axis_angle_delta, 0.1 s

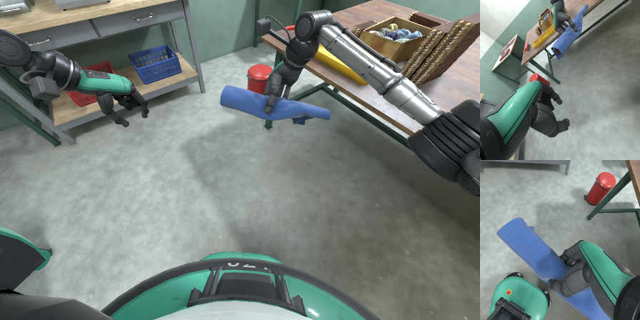R 551 -48 154, -52 23 -82, 85 13 -51, 23, tips 19 19 125, 21 61 127, 4 53 126, -12 53 121, -28 51 110. L 444 304 193, -1 0 -100, -70 72 0, 20, tips 15 -22 124, 16 -72 125, 6 -43 74, -10 -41 66, -21 -39 60. Base. Head 4 52. Camera 111 5 526, 55 4 -83, 6 -100 -1

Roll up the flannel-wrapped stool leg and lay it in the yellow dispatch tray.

right position: 0.0 0.0 0.1; gripper: 0.8; thumb: -0.2 2.2 -0.5; index: -0.1 -1.5 -0.5; middle: 0.0 -0.5 -0.3; ring: 0.0 -0.1 0.0; little: 0.0 -0.2 -0.1
left position: 0.0 0.0 0.0; gripper: 2.0; thumb: 0.0 0.0 0.0; index: 0.0 0.0 0.0; middle: 0.0 0.0 0.0; ring: 0.0 0.0 0.0; little: 0.1 0.0 -0.1
base: 1.3 -0.3 -0.3
